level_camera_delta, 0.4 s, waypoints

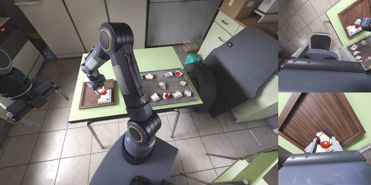R -272 644 459, 0 100 0, 50 0 87, 49. L -320 369 176, 0 100 0, 49 0 87, 110. Base. Head -60 55. Camera 686, 0 82 57, 100 0 0

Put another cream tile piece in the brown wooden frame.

R501508499500500500489 L500500500500500500500 E500500
